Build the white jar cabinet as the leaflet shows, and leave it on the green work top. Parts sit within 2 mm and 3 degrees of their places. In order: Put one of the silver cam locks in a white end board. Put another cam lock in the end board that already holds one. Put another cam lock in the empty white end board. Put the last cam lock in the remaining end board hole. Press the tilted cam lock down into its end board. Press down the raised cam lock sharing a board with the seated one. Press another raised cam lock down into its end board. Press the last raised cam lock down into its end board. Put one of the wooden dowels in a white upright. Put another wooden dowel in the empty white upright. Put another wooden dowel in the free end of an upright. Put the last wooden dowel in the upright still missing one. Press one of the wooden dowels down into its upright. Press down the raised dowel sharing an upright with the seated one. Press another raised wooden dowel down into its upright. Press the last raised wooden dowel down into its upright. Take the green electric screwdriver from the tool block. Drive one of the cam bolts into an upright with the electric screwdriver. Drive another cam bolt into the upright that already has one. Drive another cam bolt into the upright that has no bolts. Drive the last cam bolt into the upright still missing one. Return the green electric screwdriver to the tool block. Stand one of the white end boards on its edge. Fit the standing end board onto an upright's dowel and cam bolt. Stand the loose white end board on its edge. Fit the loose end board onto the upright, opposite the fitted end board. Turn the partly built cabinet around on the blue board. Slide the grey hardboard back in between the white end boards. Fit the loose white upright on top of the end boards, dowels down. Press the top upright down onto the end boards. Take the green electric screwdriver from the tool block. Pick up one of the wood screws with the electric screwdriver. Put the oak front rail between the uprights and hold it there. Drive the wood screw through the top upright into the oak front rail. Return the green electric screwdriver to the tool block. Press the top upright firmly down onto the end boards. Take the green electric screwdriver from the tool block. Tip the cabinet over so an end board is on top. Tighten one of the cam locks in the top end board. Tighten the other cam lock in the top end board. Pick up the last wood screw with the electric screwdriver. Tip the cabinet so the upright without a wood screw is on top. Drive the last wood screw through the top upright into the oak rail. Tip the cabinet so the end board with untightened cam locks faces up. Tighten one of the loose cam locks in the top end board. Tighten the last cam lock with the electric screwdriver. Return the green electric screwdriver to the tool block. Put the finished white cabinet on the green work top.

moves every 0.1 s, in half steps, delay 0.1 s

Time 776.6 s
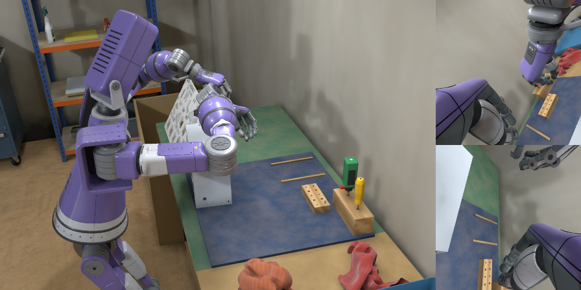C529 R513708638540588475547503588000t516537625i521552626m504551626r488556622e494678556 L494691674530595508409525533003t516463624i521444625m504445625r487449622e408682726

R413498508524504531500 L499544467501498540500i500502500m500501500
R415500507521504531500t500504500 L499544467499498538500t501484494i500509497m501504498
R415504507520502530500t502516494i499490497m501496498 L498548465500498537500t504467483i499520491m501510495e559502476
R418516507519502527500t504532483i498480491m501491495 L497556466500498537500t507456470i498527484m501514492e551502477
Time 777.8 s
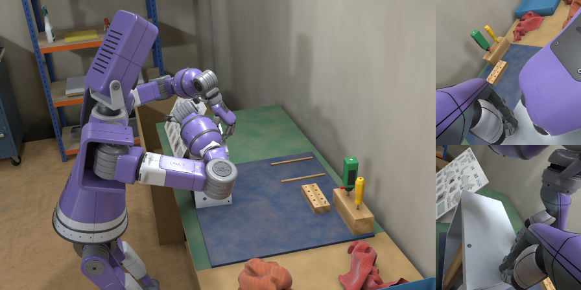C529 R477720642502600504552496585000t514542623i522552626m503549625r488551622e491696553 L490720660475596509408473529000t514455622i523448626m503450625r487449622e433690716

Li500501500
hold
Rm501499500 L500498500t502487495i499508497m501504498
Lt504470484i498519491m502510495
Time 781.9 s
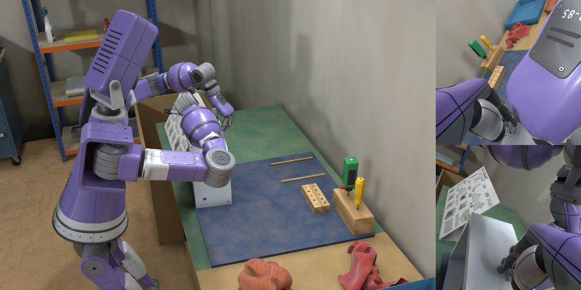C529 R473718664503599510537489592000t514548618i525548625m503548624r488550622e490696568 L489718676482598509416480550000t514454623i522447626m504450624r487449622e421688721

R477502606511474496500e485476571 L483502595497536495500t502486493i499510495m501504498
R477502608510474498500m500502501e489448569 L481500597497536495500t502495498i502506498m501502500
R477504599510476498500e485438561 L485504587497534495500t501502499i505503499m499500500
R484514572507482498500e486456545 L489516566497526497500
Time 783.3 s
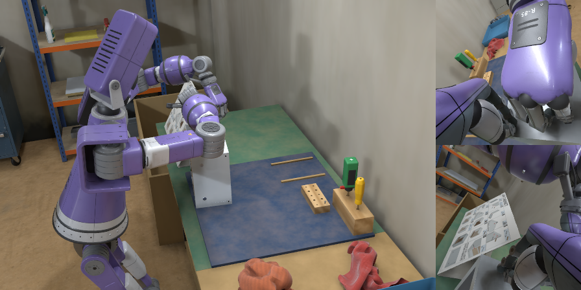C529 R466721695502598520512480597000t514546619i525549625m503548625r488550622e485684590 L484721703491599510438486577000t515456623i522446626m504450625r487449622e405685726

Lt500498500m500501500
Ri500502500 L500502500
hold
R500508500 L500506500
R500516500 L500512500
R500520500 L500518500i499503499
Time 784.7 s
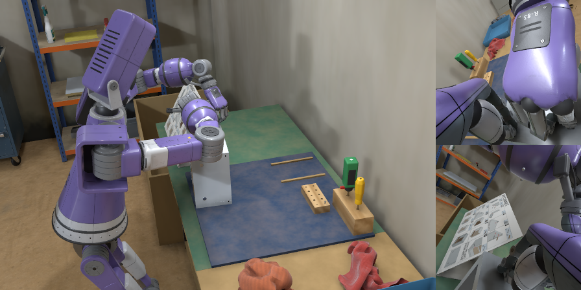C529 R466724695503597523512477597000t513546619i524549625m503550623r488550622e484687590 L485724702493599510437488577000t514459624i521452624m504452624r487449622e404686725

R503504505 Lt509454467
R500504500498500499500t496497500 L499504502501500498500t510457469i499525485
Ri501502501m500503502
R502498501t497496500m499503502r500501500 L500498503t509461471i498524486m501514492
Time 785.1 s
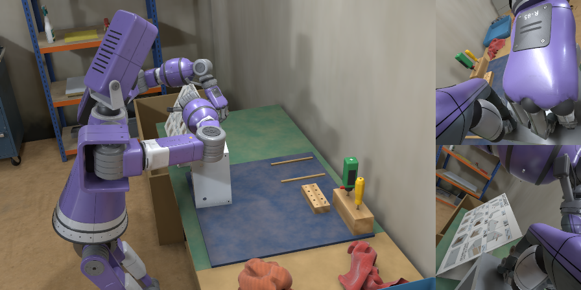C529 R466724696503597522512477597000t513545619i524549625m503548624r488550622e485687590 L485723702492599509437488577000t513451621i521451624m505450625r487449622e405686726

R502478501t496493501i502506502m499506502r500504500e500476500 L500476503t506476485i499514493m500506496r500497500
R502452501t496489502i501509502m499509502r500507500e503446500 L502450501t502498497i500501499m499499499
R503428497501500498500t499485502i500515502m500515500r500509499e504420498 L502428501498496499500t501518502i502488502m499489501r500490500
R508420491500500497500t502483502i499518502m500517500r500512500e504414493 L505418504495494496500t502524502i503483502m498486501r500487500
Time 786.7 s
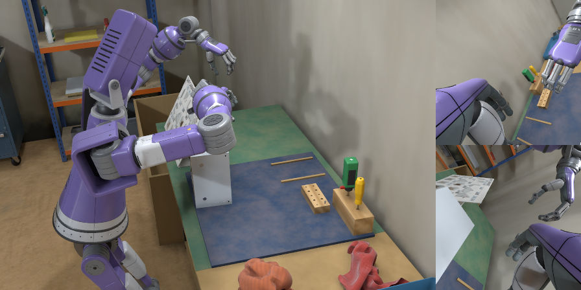C529 R503696662555580522492479597062t514508624i521585625m504586626r488585622e492660554 L496674710523597497413521545041t515482624i521426625m504426625r487425622e408677726

R580506423497496463500 L523502519495470475500
R581506422498496462500 L524504518495472475500
R579504425498496462500 L524502518495472475500
R580506423498496462500 L524504518495472475500
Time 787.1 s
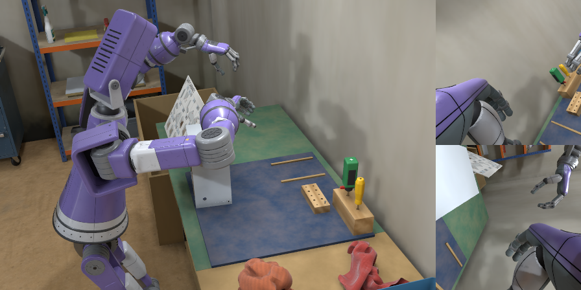C529 R521696646574563523484483597062t514508624i521585625m504585626r488585622e491663537 L502674714540592501411539525040t515481624i521426625m504426625r487425622e399678727

R581506425498496465500 L524502518495472475500
R580504426498498465500 L524502518495472475500
R581506425498498462500 L526504516494472476500
R583506423498496462500 L526504516494470476500
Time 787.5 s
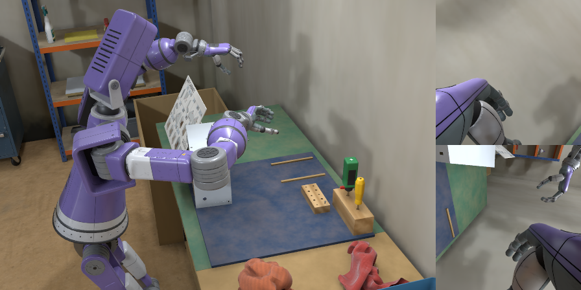C529 R538696630588541525478489597062t514508624i521585625m504585626r488585622e487670523 L507673718555583507417555505040t515481624i521426625m504426625r487425622e393677727

R583506423500496463500 L526504516495470475500
R578504429498496465500 L524502515496474476500
R563506441499498470500 L519502511495478481500
R545504459500498479500 L514500509497484485500
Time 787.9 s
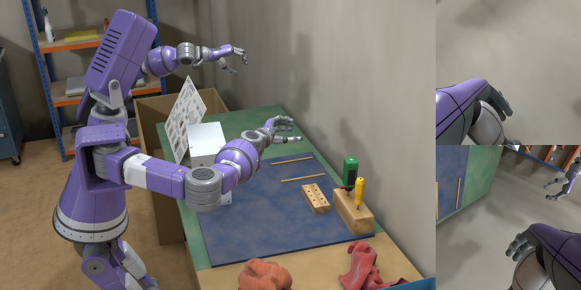C529 R555696615595517527473497596062t514508624i521585625m504585626r488585622e482679513 L513674721566573516428568487040t515481624i521426625m504426625r487425622e394679727

R522502480 L506500505499492492500
hold
hold
hold
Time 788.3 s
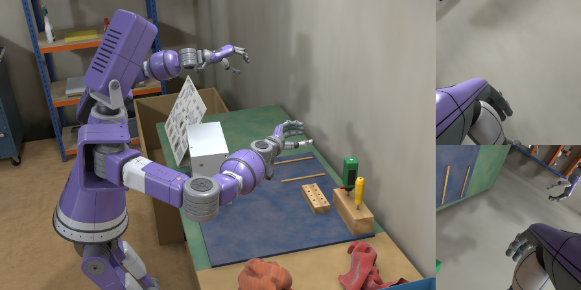C529 R561696609596508528472500596062t514508624i521585625m504585626r488585622e480684512 L515673723570568520434573481040t515481624i521426625m504426625r487425622e395681727

L502502501
R500502500
R502512501 L502510501499500502500
R502526501499500502500e507520498 L504526501500498503500e504514501
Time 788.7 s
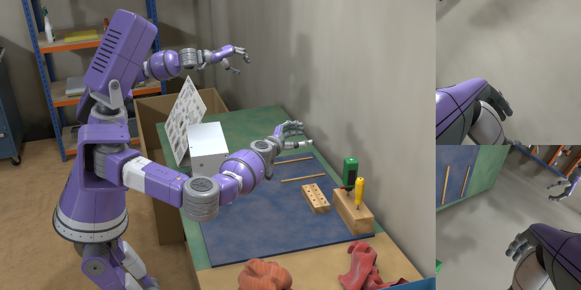C529 R561696609596508528472500596062t514508624i521585625m504585626r488585622e480684512 L515674723570569520434573481040t515481624i521426625m504426625r487425622e395681727

R502544501e512534495 L506542502499498504500e506530505
R503556500500500503500e516548490 L504554501e505542507
R500548500e513556490 L500548500e498542506
R498552499e511560491 L498552499e496538505
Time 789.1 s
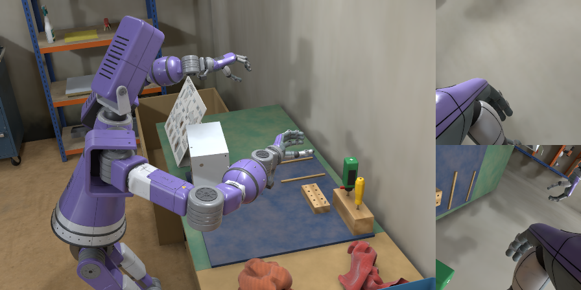C529 R562705610595510528472500596062t514508624i521585625m504585626r488585622e482691511 L516682723568571520432571480040t515481624i521426625m504426625r487425622e396686727

R500544500e511556493 L497546500e495534503
R500540500e511550493 L500540500e495532503
R500538500e508550494 L500540500e496530502
R498536499e507546495 L498536499e494528500
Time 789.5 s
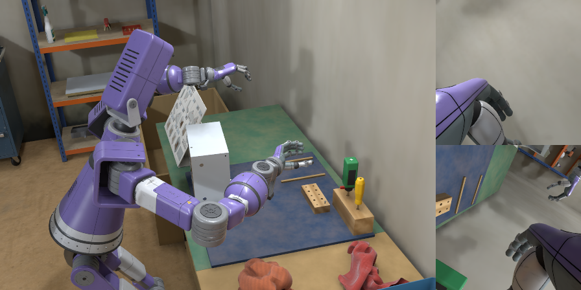C529 R562717609596510528472500596062t514508624i521585625m504585626r488585622e485703509 L516694723568570520433571480040t515481624i521426625m504426625r487425622e396694728

R500536500e507546495 L498538499e494524500
R500532500e505542497 L497532500e494520500
R500532500e505540497 L499532502501500498500e494520500
R498530499e505540497 L500532500e496520499
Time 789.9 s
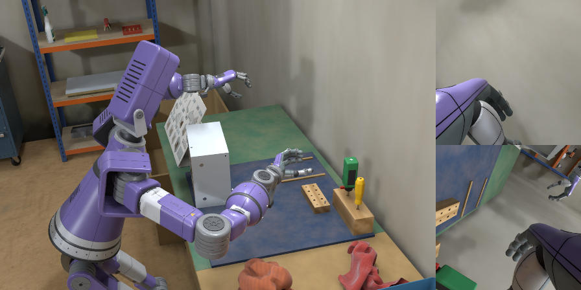C529 R561724609596510528472500596062t514508624i521585625m504585626r488585622e486712509 L515701723568570521433571480040t515481624i521426625m504426625r487425622e395699728

R500538500500500497500e505546497 L500536500e494520498
R499542502e504552498 L498542499e494522498
R499540502e504552498 L498538499e493522496
R498532499e503546497 L498534499e494524498
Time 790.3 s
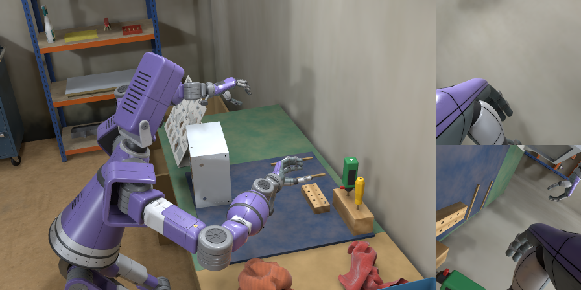C529 R561732609596509528472500596062t514508624i521585625m504585626r488585622e487722508 L515709723569570521433572481040t515481624i521426625m504426625r487425622e394704728

R498522499e503536497 L498524499500500497500e497524497
R500508500 Le496514499
L499502502
hold
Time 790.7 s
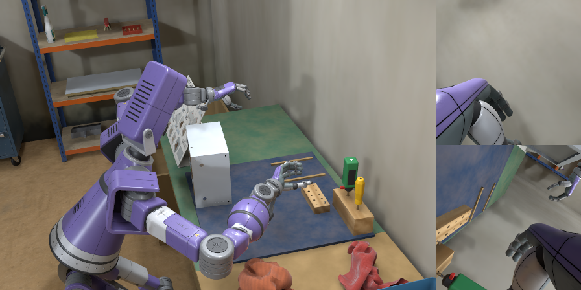C529 R561735609596508528472500596062t514508624i521585625m504585626r488585622e488729507 L515713723570569521434573481040t515481624i521426625m504426625r487425622e393708728

hold
R500502500
hold
R518506507501504498500
R543512518501510498500
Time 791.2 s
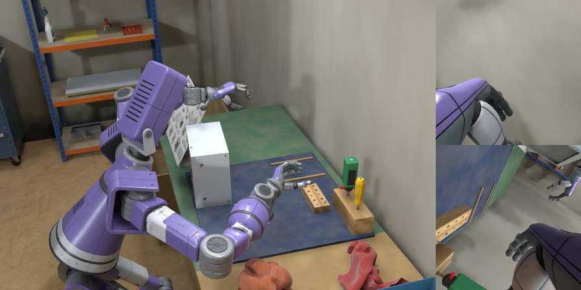C529 R561735609596509528472500596062t514508624i521585625m504585626r488585622e488729507 L515713723570569521434573481040t515481624i521426625m504426625r487425622e393707728

R569520529500516500500
R588524538498520499500
R596532541500520497500
R597538540501520498500
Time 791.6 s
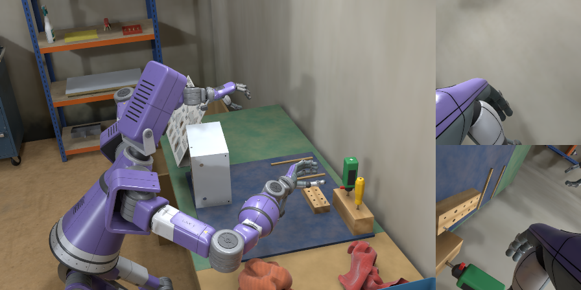C529 R577739615598508516484500599062t514508624i521585625m504585626r488585622e494734518 L515713723570569521434573481040t515481624i521426625m504426625r487425622e393708728

R572546529501516498500
R543550518500510497500
R518540507
R504518501500502500500
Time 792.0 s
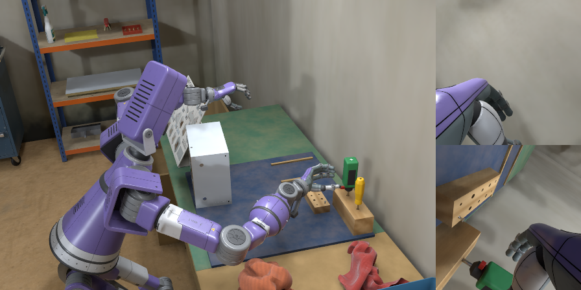C529 R590748620600507507493500600062t514508624i521585625m504585626r488585622e499743534 L515713723570569521434573481040t515481624i521426625m504426625r487425622e393708728

R500504500
L500500500
hold
hold
R526502501
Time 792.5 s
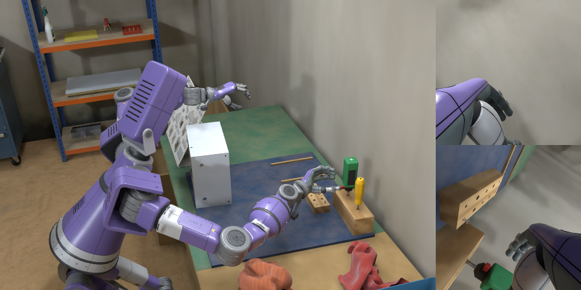C529 R591750620600507506494500600062t514508624i521585625m504585626r488585622e498745535 L515713723570569521434573481040t515481624i521426625m504426625r487425622e393708728

R554504504
R573508506
R576510506
R570506504
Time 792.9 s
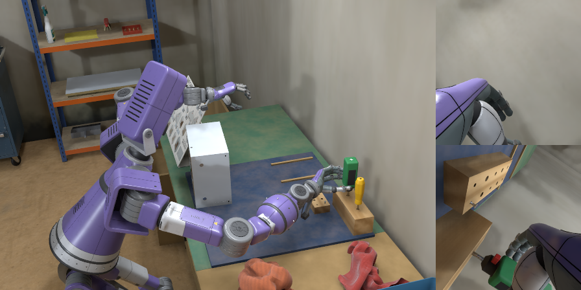C529 R602751621600507506494500600062t514508624i521585625m504585626r488585622e501742542 L515713723570569521434573481040t515481624i521426625m504426625r487425622e393708728

R560504503
R549502504
R534502503
R521500500
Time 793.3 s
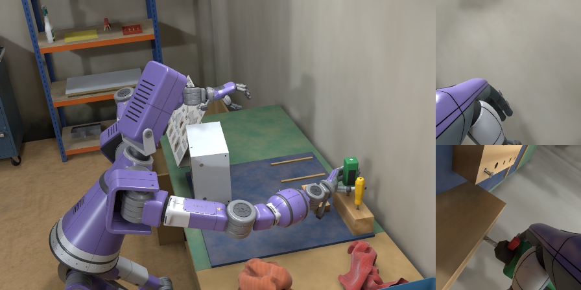C529 R614752622600506507493500600062t514508624i521585625m504585626r488585622e504737557 L515713723570569521434573481040t515481624i521426625m504426625r487425622e393708728

hold
hold
Rt501504500m500497499r500497500
Rt501506500m500495499r500495500
Rm500495500
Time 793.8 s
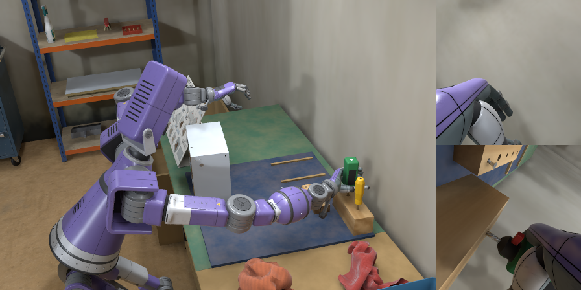C529 R615752622600507506494500600061t515509624i521585625m504584625r488585622e505735561 L515713723570569521434573481040t515481624i521426625m504426625r487425622e393708728

Rt500505500m500495500r500495500
Rt500504500m500495500r500495500
Rt500504500m500495500r500495500
Rm500495500r500495500
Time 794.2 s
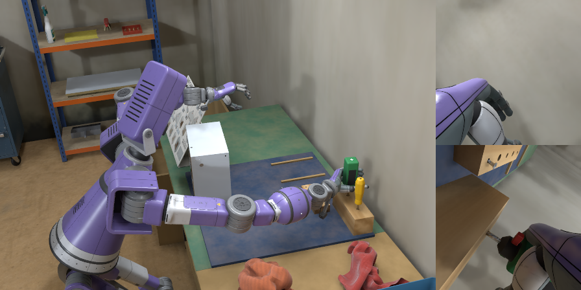C529 R615752622600507506494500600051t515515624i521585625m504578625r488579622e505735561 L515713723570569521434573481040t515481624i521426625m504426625r487425622e393708728

Rt500503500m500495500r500495500
Rt500503500m500495500r500495500
Rm500495500r500495500
Rt500503500m500495500r500495500
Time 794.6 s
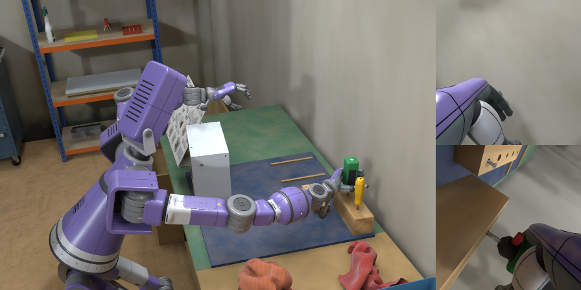C529 R615752622600507506494500600044t515519624i521585625m504572625r488572622e505735561 L515713723570569521434573481040t515481624i521426625m504426625r487425622e393708728

Rm500495500r500495500
Rt500503500m500495500r500495500
Rt500503500m500495500r500501500
Rm500495500r500502500
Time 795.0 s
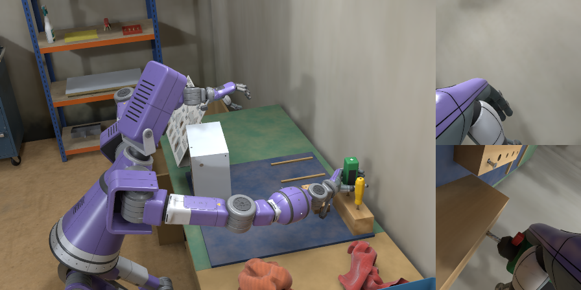C529 R615752622600507506494500600038t515522624i521585625m504566625r488566622e505735561 L515713723570569521434573481040t515481624i521426625m504426625r487425622e393708728

Rt499503500m500495500
Rm500495500
Rt500503500m500495500
Rt500503500m500495500
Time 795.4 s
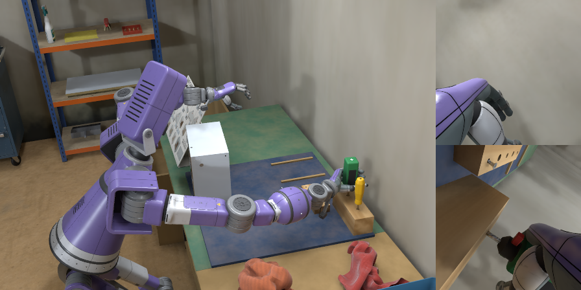C529 R615752622600507506494500600032t515525624i521585625m504560625r488568622e505735561 L515713723570569521434573481040t515481624i521426625m504426625r487425622e393708728

Rm500495500
Rt500503500m500495500
Rm500495500
Rt500503500m500497500
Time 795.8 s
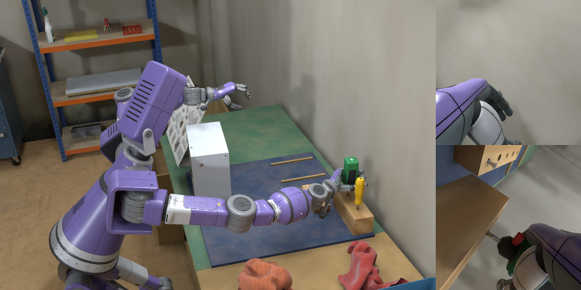C529 R615752622600507506494500600026t515528624i521585625m504553625r488568622e505735561 L515713723570569521434573481040t515481624i521426625m504426625r487425622e393708728

Rm500499500
Rt500503501m500501500
hold
Rt500503500
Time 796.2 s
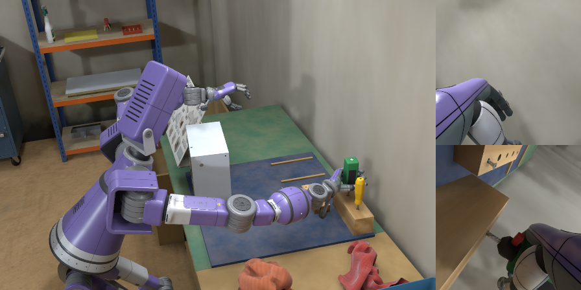C529 R615752622600507506494500600022t515531624i521585625m504552626r488568622e505735561 L515713723570569521434573481040t515481624i521426625m504426625r487425622e393708728

Rt500505500
Rt500505500
hold
Rt500504498i500496500m500497499r500499500
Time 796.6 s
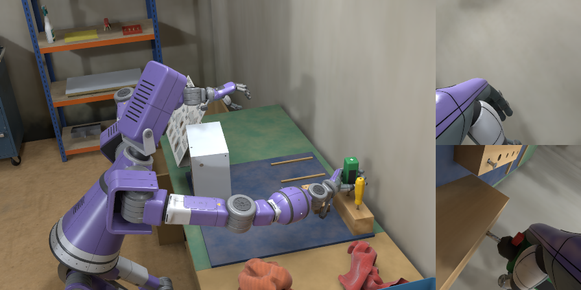C529 R615752622600507506494500600019t515535625i521585625m504552626r488568622e505735561 L515713723570569521434573481040t515481624i521426625m504426625r487425622e393708728

Rt501515494i500490500m501494497r500497499
Rt503524489i500484499m501491495r500496499
Rt503523490m501492496r500495499
R499500502t502520491m501491496r500496499
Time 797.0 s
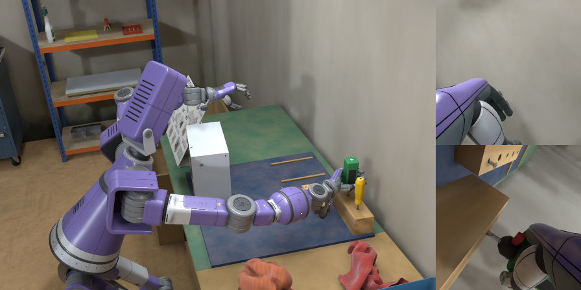C529 R616752622600507506494500600007t516541622i521576625m504549624r488566621e505735561 L515713723570569521434573481040t515481624i521426625m504426625r487425622e393708728

Ri500498499r500496499
hold
Ri500501500
hold
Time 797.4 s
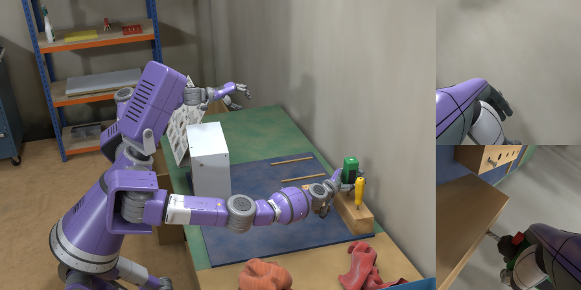C529 R616752622600506506494500600002t517542622i521570624m506549624r488562620e505735561 L515713723570569521434573481040t515481624i521426625m504426625r487425622e393708728

hold
Rt501524488i500496499m499490495r500498500
Rt504537476i499485496m499486492r500496499
Rt505538475i499485496m500485492
Ri500490498m500485492r500496499
Rt505536477i500498500r501497500
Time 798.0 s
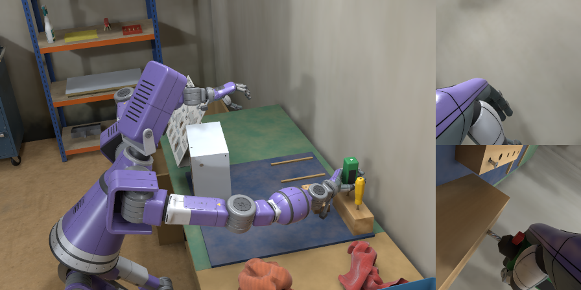C529 R616752622600506506494500600000t517544620i520561621m504547623r488558619e504735561 L515713723570569521434573481040t515481624i521426625m504426625r487425622e393708728

hold
hold
R499482502t505537476r500498500 L503502497508504499500t500498500r500501500
R499462502 L506502492517508499500t501492499i500503500m500502500
R499446502 L509504489524512496500t500498500i500500501m500501500
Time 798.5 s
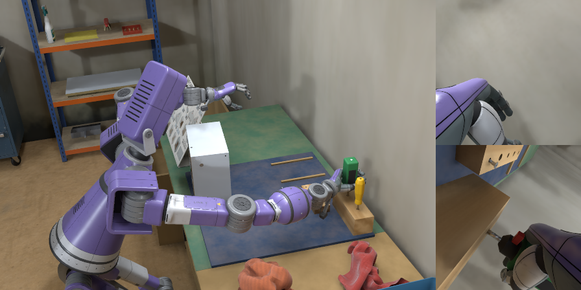C529 R616751622600506506494501600000t517544621i520562622m505547623r489556619e505735561 L515713723570568522434573483039t515481624i521426625m504426625r487425622e393708728

R497444503t504537476r499502501 L512504486529514496500t501491499i500505500m500503500
R497444503r499504501 L512506486531516494500t499504500i500499500m500499500
R497440500 L513504487531516494500m500499500
R487432484502494501500r500499500 L509504489527512496500t499506501i500498500
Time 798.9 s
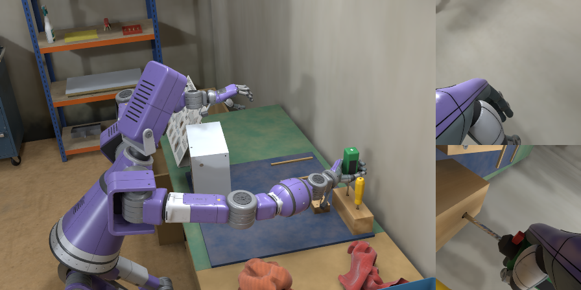C529 R615740622600506507493501600000t517544621i520562622m505547623r488557620e506727558 L518714720574561527435576504030t516474624i521429625m504428625r487426622e394710728

R474426465500486500500m501487493r501494498 L508502491518508497500
R461430438500480500500 L502502494510506498500
R449438424500474500500i500496499r500501500
R443440416497470500500t503536477r499506502
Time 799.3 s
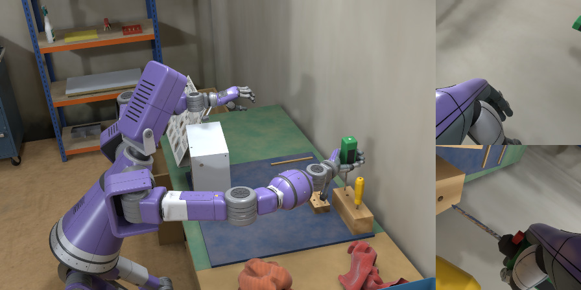C529 R610726616599505515485501599000t517544621i520563622m504547622r488554619e505716545 L520714719578555530438576519038t515480625i521427625m504426625r487426622e395711728

R445442420496470499500
R454450433498474499500t502536477r500498499 L500500500
R467462449500480500500i501497500r501493497
R483480473499490502500
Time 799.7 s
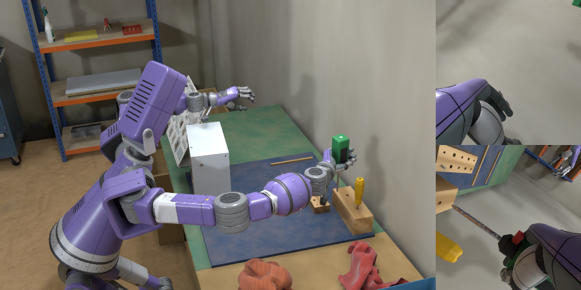C529 R599715601594504534466503594000t517544621i520562622m504546622r487559621e499707525 L519714718578555530438576520038t515480625i521427625m504426625r487426622e395711728

R495492491r500499500
Ri500496499r500504502
hold
hold
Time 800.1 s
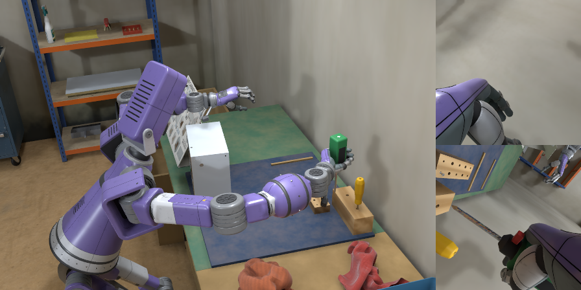C529 R597712598592505538461503592000t517544621i521563623m504546622r488555619e497705523 L520714719578555530438576520038t515480625i521427625m504426625r487426622e395711728

Rr500498499
L499498502
hold
hold
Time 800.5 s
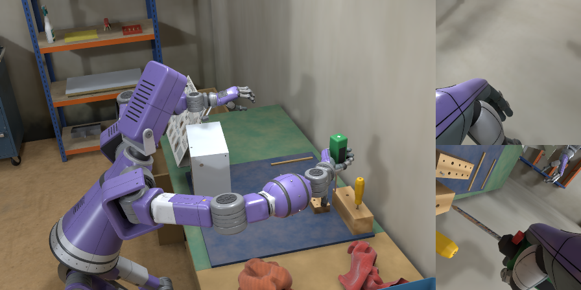C529 R597712598592505538462503592000t517544621i521562622m504546622r488555619e497705523 L520714719578555530438576520038t515480625i521427625m504426625r487426622e395711728

hold
R500494500 L500496500
R500484500e500494500 L500486500e500492500
R497468500t502536478m501488494e499486502 L497472500e499482502
R498456499500500500500e499474502 L497458500e500472500
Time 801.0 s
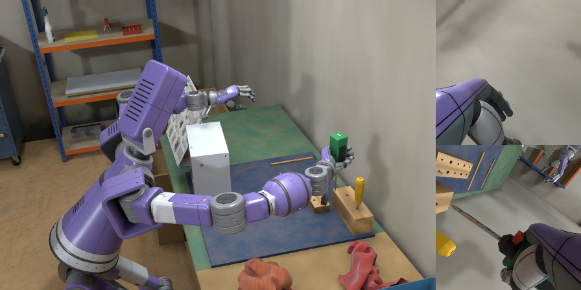C529 R597710598592505538461503592000t517544621i521562622m504546622r488555619e497705523 L519712719578555530438576520038t515480625i521427625m504426625r487426622e395711728

R498446499e496464505 L498446499501500498500e502468501
R497438500e496458507 L500440500e504470501
R497432500500500500500e496452507 L499436502e504472501
R498444499e496456507 L497448500e504476501
